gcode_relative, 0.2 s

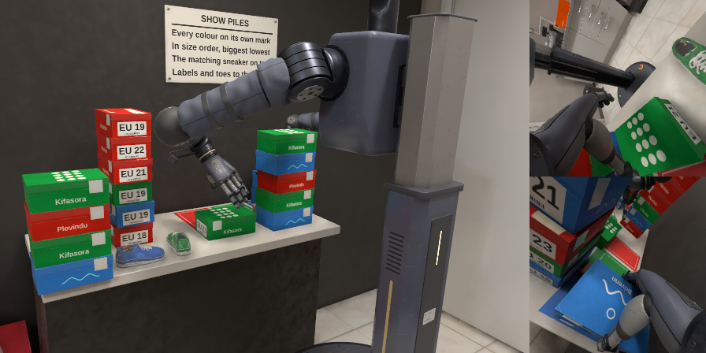R 615 -130 122, 0 -5 -100, 2 100 -5, 96, tips 15 -17 120, 21 108 122, 4 105 125, -12 105 122, -28 102 103. L 447 189 122, 9 -41 -91, 100 2 9, 96, tips 15 25 116, 21 -119 116, 4 -119 118, -12 -120 114, -28 -114 95. Base. Camera -664 855 508, 78 -57 -23, -58 -81 4

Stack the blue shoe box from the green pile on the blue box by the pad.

T1 G91 G1 X0.1 Y-0.3 Z-3.9 A0.0 B0.0 C0.2 S96.0
T1 M100 (thumb) 2.0 -7.2 -2.1
T1 M100 (index) -0.1 5.6 -2.1
T1 M100 (middle) -0.1 6.1 -1.4
T1 M100 (ring) -0.1 4.9 -1.0
T1 M100 (little) 0.0 3.3 -1.4
